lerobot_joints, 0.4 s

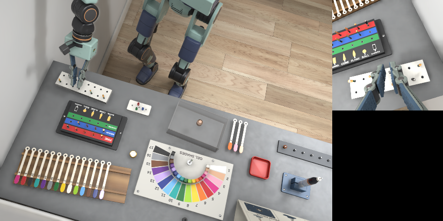R joints 36 44 24 111 1 2 -35, 601 -102 82, 48 11 -87, 22 -98 0, 13. Torso joints 396. Base. Camera 942 356 1161, -37 -10 -92, -53 84 11
{"j1.pos": 35.9, "j2.pos": 43.9, "j3.pos": 23.7, "j4.pos": 111.2, "j5.pos": 0.7, "j6.pos": 2.2, "j7.pos": -35.5, "grip.pos": 9, "t1.pos": 396.1, "forward.pos": 0.0, "left.pos": 0.0, "turn_left.pos": 0.0}

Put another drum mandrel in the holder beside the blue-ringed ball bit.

{"j1.pos": 36.2, "j2.pos": 44.5, "j3.pos": 23.6, "j4.pos": 111.2, "j5.pos": 0.5, "j6.pos": 2.0, "j7.pos": -35.7, "grip.pos": 9, "t1.pos": 396.2, "forward.pos": -0.1, "left.pos": 0.0, "turn_left.pos": 0.0}
